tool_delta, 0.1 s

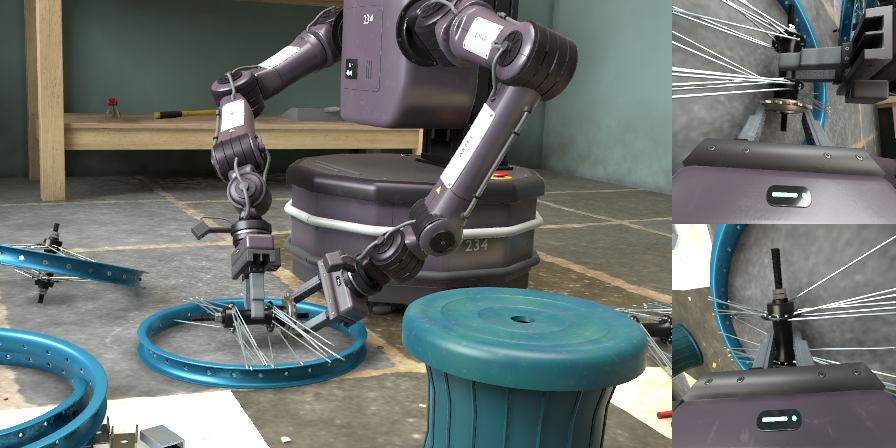R -117 403 1337, 11 86 -49, -32 50 81, 25. L -47 407 1356, -74 58 34, -22 -68 70, 52. Camera 456, 1 18 98, 100 -4 0

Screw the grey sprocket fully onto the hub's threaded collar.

R500500499500500500475 L501501499503496501490
